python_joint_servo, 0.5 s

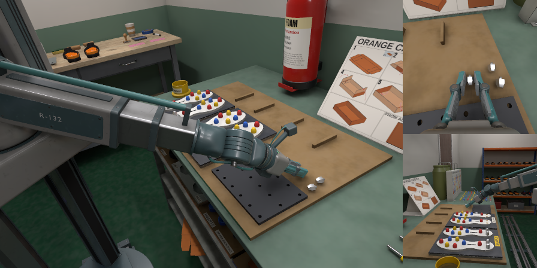R joints -25 70 62 62 43 -27 125, 666 362 32, 53 58 -62, 74 -67 0, 18. Torso joints 706. Base. Camera 740 -208 525, -46 70 -54, 87 47 -12
arm.servo_j([-0.434, 1.215, 0.062, 0.062, 0.749, -0.466, 2.188])
arm.gripper.move(0.018)
torso.move(0.706)
base.move(0.000, 0.000, 0.000)

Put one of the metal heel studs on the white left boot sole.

arm.servo_j([-0.430, 1.233, 0.062, 0.062, 0.724, -0.506, 2.193])
arm.gripper.move(0.000)
